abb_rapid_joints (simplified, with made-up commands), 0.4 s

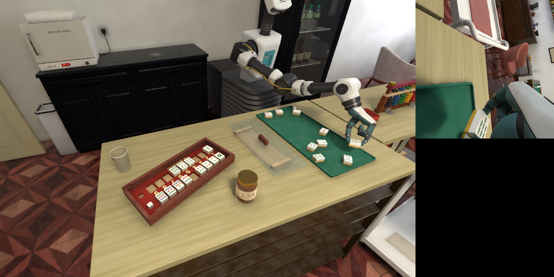R joints 75 -14 44 -15 -68 -32, 785 -123 78, 22 -42 -88, 85 53 -4, 20, tips 15 22 124, 16 71 125, 6 44 70, -10 41 62, -21 40 56. Torso joints 203. Base. Camera 1071 -984 611, -70 39 -60, 50 86 -3
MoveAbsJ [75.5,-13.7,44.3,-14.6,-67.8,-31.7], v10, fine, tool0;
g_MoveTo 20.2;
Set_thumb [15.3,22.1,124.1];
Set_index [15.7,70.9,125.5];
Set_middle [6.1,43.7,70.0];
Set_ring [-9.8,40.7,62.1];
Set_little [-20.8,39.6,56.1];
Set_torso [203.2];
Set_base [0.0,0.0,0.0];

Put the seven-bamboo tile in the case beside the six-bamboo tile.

MoveAbsJ [69.8,-4.6,59.5,-7.5,-76.8,-37.5], v300, fine, tool0;
g_MoveTo 5.5;
Set_thumb [16.2,35.9,121.3];
Set_index [17.2,57.2,122.5];
Set_middle [6.1,43.8,65.5];
Set_ring [-9.8,41.2,57.8];
Set_little [-20.9,40.1,53.2];
Set_base [0.1,-0.1,0.0];
